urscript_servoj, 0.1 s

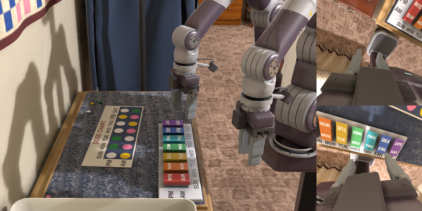R joints -34 2 28 100 0 49 10, 347 4 929, 1 0 -100, 42 -91 0, 80. L joints 40 -17 10 137 0 49 -26, 212 317 963, 1 0 -100, 25 -97 0, 40. Torso joints 599. Base. Camera 430 1117 1466, 0 -90 -43, -100 0 0
servoj([-0.5947, 0.0348, 0.4862, 1.7535, -0.0068, 0.8577, 0.1696]) # right
rq_move(37) # right
servoj([0.7007, -0.2999, 0.1814, 2.3948, 0.0037, 0.8599, -0.4519]) # left
rq_move(146) # left
set_torso([0.599])
set_base([0.000, 0.000, 0.0000])

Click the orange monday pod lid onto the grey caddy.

halt
